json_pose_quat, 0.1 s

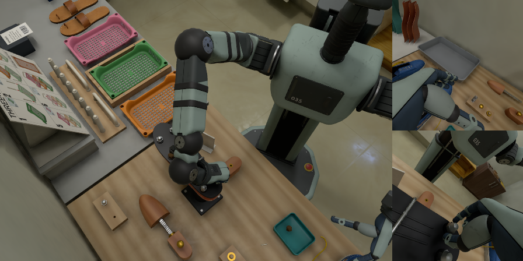R 453 -168 188, 1 0 -100, -72 69 -1, 14, tips 13 21 104, 13 58 105, 6 37 62, -8 34 55. L 530 155 355, 24 -75 -61, -78 -53 33, 81, tips 13 10 103, 18 -89 104, 3 -89 105, -11 -90 102. Base. Camera 775 -75 1093, -43 -21 -88, -43 90 0
{"right": {"position": [0.453, -0.168, 0.188], "rotation": [0.004, -0.392, 0.920, -0.002], "gripper": 0.014, "thumb": [0.013, 0.021, 0.104], "index": [0.013, 0.058, 0.105], "middle": [0.006, 0.037, 0.062], "ring": [-0.008, 0.034, 0.055]}, "left": {"position": [0.530, 0.155, 0.355], "rotation": [0.329, 0.823, -0.359, 0.292], "gripper": 0.081, "thumb": [0.013, 0.010, 0.103], "index": [0.018, -0.089, 0.104], "middle": [0.003, -0.089, 0.105], "ring": [-0.011, -0.090, 0.102]}, "base": [0.000, 0.000, 0.000]}

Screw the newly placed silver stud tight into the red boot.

{"right": {"position": [0.452, -0.166, 0.189], "rotation": [0.002, -0.562, 0.827, -0.003], "gripper": 0.010, "thumb": [0.013, 0.024, 0.104], "index": [0.013, 0.055, 0.105], "ring": [-0.008, 0.033, 0.056]}, "left": {"position": [0.530, 0.156, 0.355], "rotation": [0.330, 0.823, -0.359, 0.292]}}
